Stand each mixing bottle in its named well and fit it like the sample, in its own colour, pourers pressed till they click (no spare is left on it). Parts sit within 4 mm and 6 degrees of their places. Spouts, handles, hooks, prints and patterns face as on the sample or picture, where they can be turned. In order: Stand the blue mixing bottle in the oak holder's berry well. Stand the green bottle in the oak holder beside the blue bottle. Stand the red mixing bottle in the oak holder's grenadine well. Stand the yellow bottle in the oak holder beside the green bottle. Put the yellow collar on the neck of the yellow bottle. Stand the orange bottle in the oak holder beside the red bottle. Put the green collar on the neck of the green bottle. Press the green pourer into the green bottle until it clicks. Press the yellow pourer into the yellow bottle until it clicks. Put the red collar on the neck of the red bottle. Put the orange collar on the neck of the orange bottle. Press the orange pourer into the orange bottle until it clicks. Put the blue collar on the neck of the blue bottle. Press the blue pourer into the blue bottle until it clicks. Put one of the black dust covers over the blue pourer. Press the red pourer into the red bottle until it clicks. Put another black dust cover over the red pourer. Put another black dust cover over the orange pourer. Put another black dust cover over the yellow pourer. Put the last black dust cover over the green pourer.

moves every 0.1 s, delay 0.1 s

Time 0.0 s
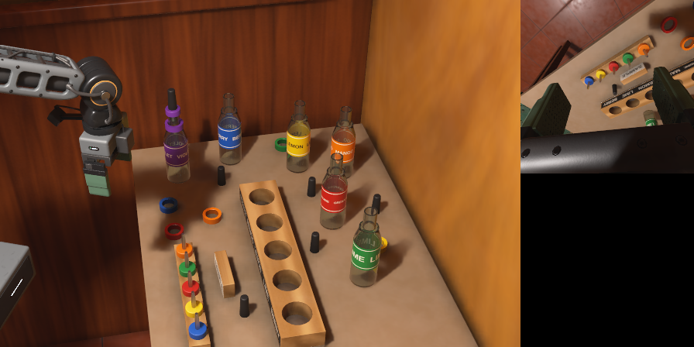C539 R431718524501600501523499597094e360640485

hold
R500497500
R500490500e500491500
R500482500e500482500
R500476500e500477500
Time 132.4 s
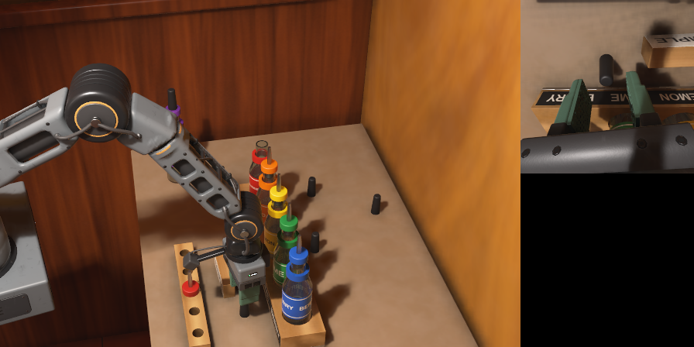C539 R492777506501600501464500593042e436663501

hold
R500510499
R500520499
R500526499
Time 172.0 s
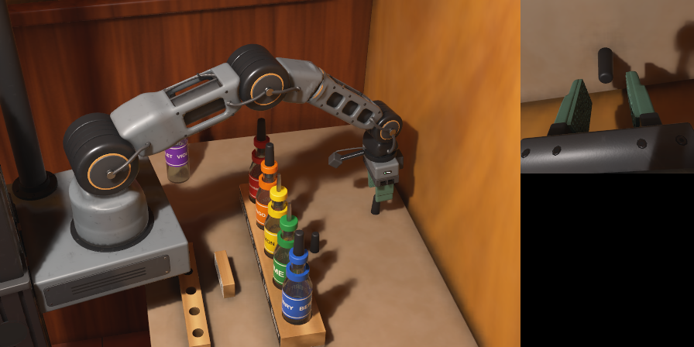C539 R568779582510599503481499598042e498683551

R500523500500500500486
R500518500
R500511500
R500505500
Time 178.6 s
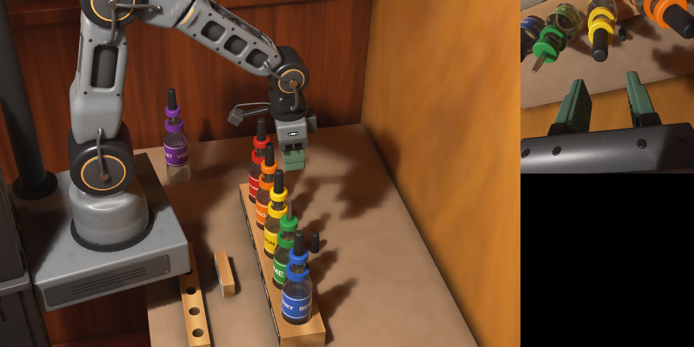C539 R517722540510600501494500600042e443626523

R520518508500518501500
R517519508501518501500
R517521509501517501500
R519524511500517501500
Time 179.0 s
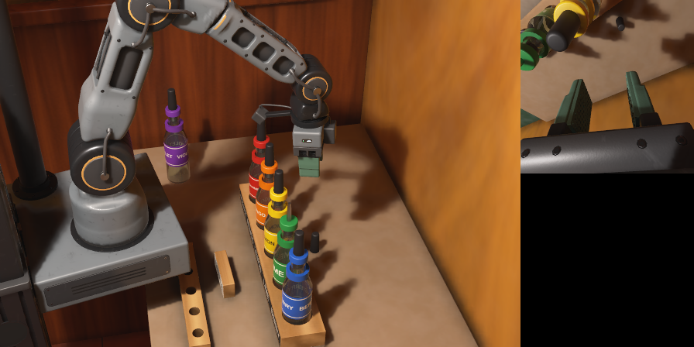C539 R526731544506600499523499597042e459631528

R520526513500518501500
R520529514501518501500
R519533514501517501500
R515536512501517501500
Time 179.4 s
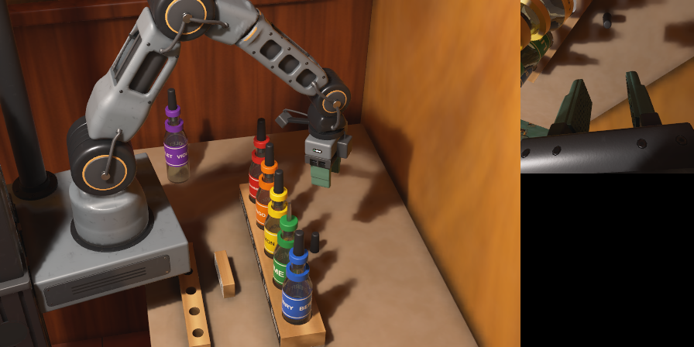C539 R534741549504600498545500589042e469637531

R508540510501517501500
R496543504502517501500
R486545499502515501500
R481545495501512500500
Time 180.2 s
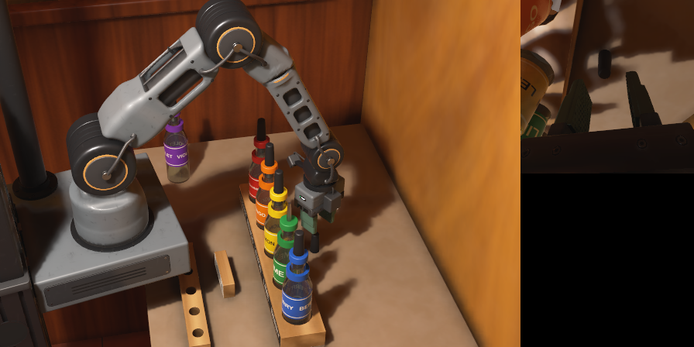C539 R530775551501600500576499566042e486653537

hold
hold
hold
R500509500
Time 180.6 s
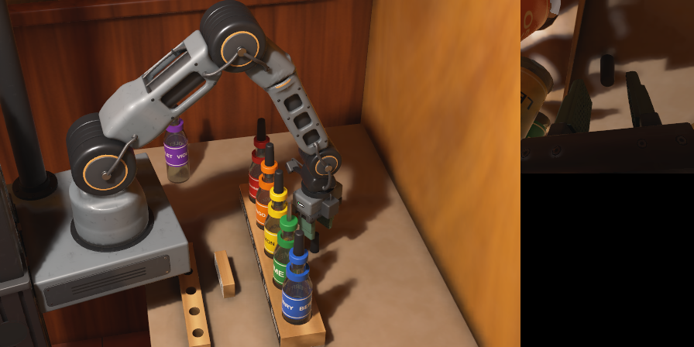C539 R529777551501600500575499566042e488654538

R500520500
R500525500
R500523500500500500486
R500517500
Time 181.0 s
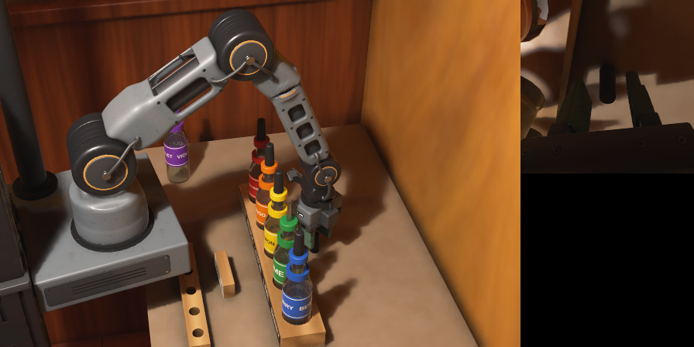C539 R529786551501600500575499566042e492661539

R500511500
R501505500
hold
hold
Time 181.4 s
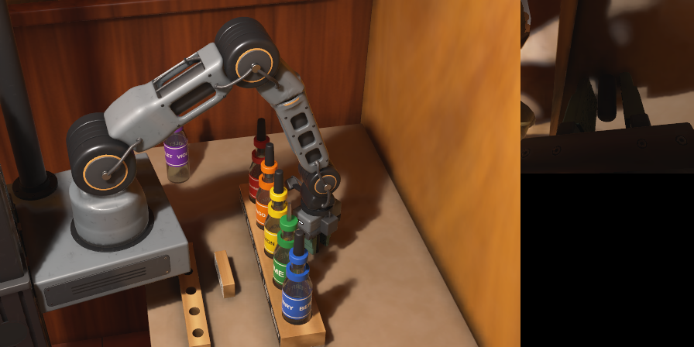C539 R530789551501600500575499566028e493663539

R500500500500500500488
hold
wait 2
R499500500500500500497
R499500499500500500497
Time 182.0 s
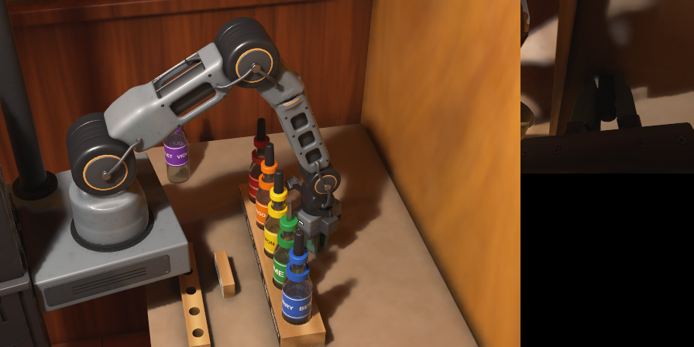C539 R530789551501600500575499566019e493663539

R500500500500500500497
R501500500500500500497
R500500500500500500497
R500499500
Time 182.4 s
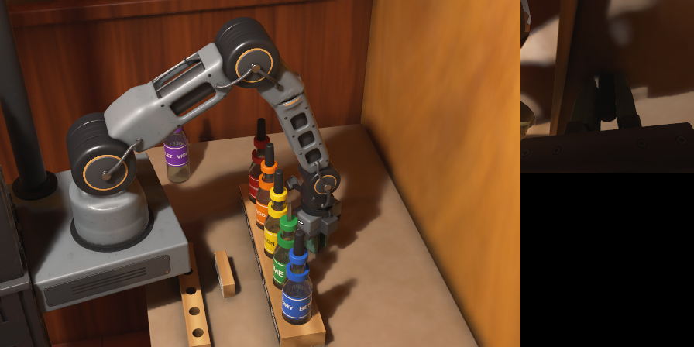C539 R529789551501600500575499566019e493663539

R500493500
R502484500
R509472501500499500500
R518462501500497500500
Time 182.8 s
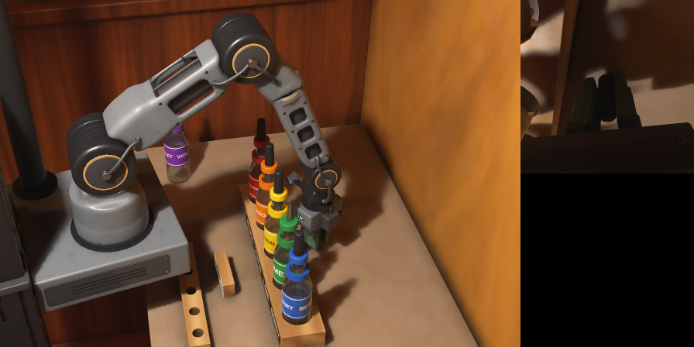C539 R530785551501600500575499566019e492661539

R525456500500494500500
R526454497500492500500
R517455490500491500500
R505456483500490500497
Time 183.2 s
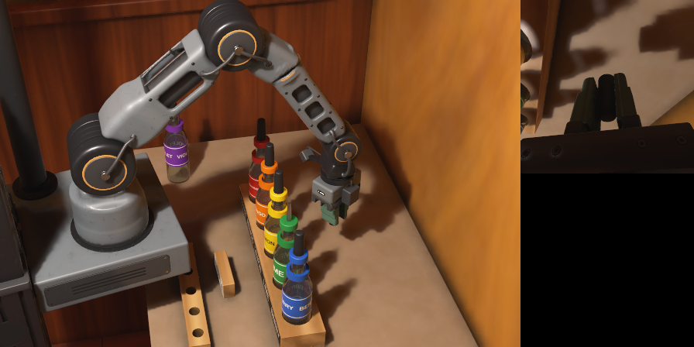C539 R540764549502600500567499574019e485650534

R491458476500489500500
R482459473500488500500
R476460472500488501500
R473461472499487501500
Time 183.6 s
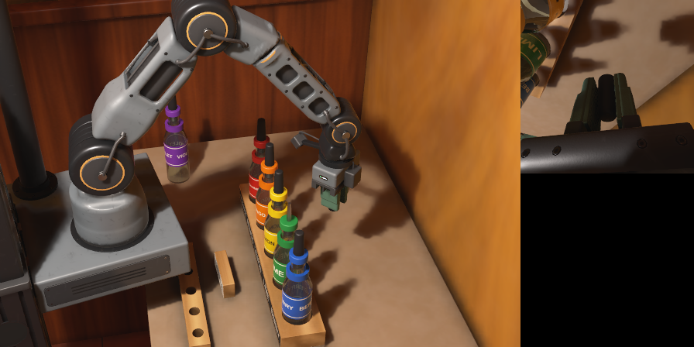C539 R534746538502600501554499584019e472638527

R472461473499488500500
R471461473500489500500
R471461473500491501500
R472463473500492501500
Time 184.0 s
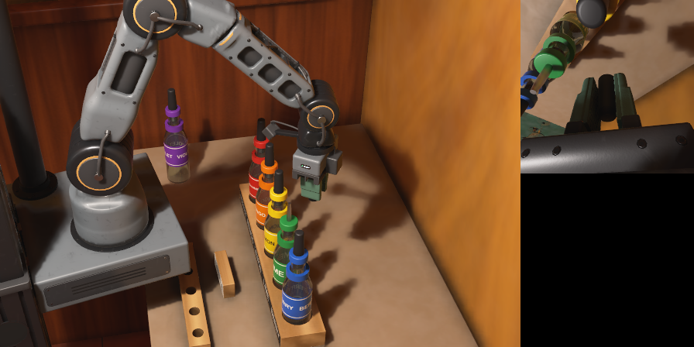C539 R522729527502600500540499592019e454629521

R475472476499494501500
R479483480499495500500
R487497487500497500497
R493507493500499501497
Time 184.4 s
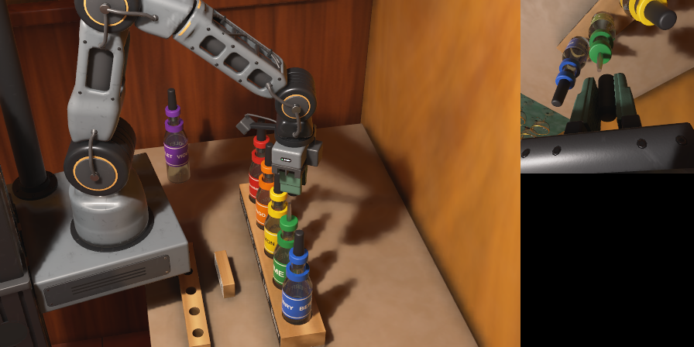C539 R514721518502600500532499595019e442626519

R498508497500500501497
hold
hold
hold
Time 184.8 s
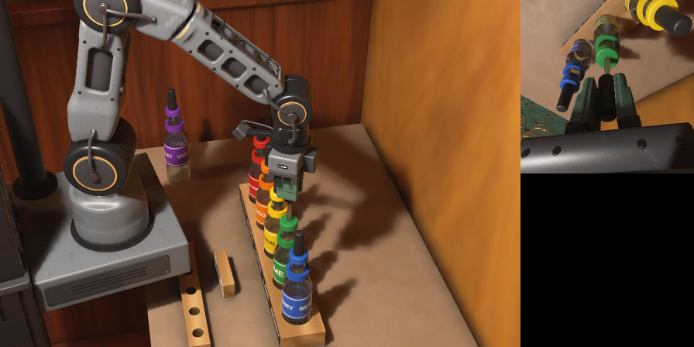C539 R513723517501600500532499595019e443626519

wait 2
R500504500
R500509500
R500515500
R500519500
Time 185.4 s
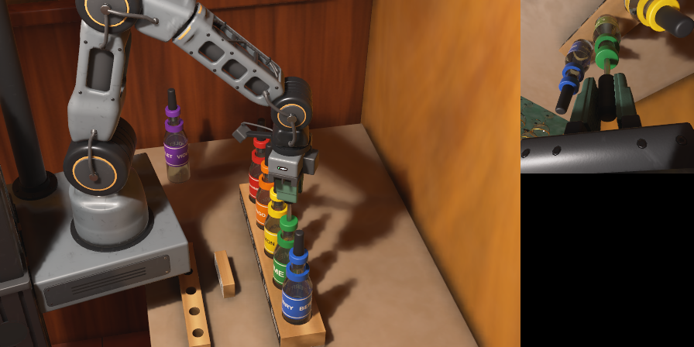C539 R513725517501600500532499595019e444626519

R500521500
R500521500
R500516500
R500511500500500500523
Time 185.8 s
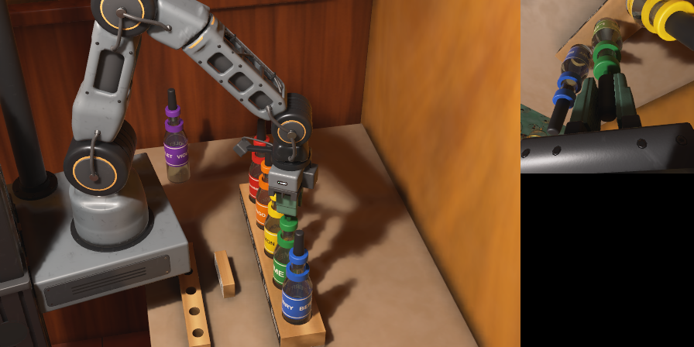C539 R513735517501600500532499595019e451628519

R500505500
R500502500
hold
hold
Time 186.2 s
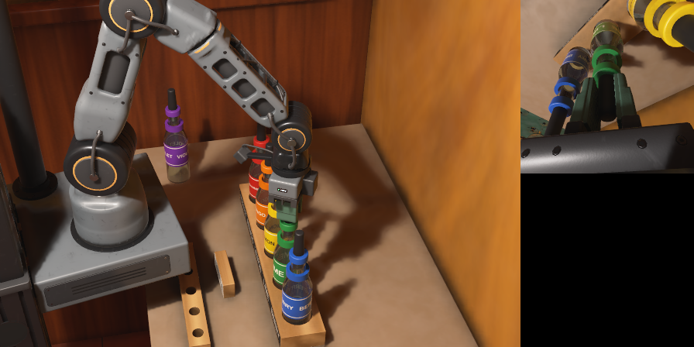C539 R513737517501600500532499595026e452628519

hold
hold
hold
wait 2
R500494500500500500540
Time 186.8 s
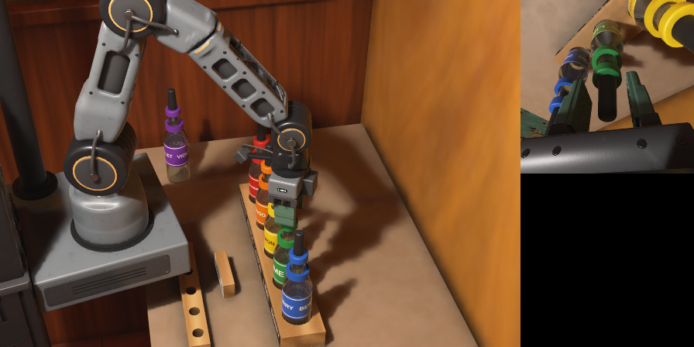C539 R513737517501600500532499595042e452628519

R500486500500500500540
R500474500500500500540
R499464500500500500540
R497458499500500500540
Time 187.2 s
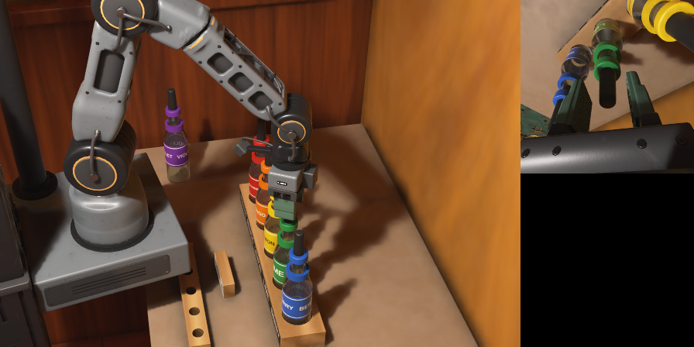C539 R513731517501600500532499595042e447627519

R494460499500500500540
R489470500500500500534
R482481501
R478491502
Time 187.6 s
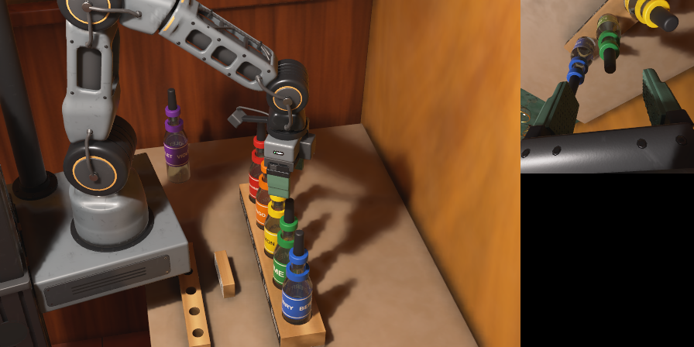C539 R510715517502600500532499595078e435625519

R478498502
R485506501
R493510500
R498508500
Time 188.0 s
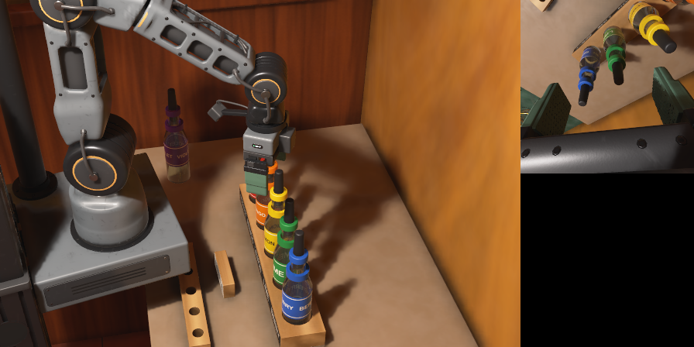C539 R502713518502600500532499595094e426624520

hold
hold
hold
hold
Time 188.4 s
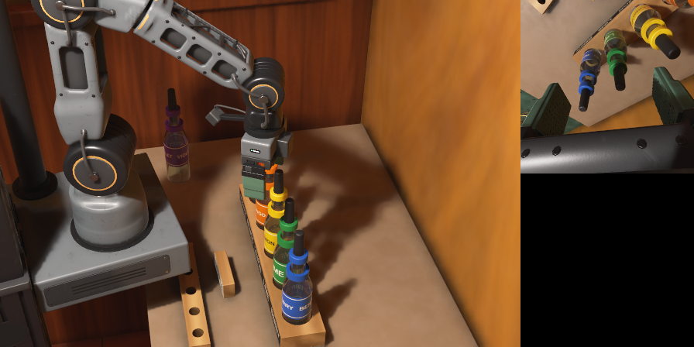C539 R502715518501600500532499595094e427624520

hold
hold
hold
hold
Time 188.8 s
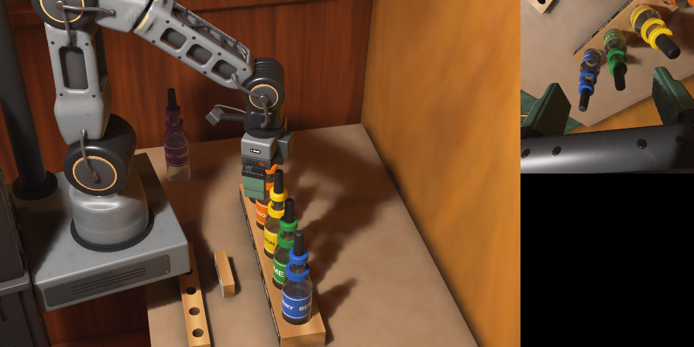C539 R502715518501600500532499595094e427624520

hold
hold
hold
hold
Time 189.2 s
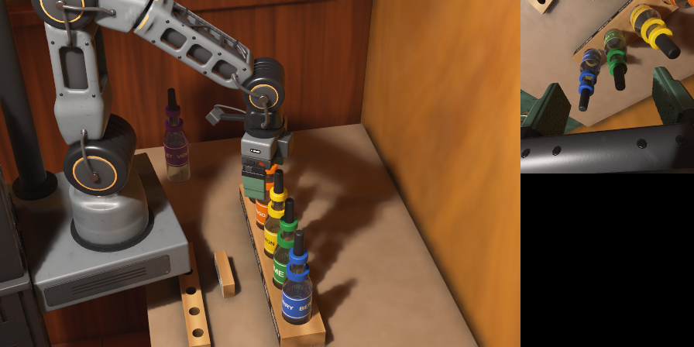C539 R502715518501600500532499595094e427624520

done
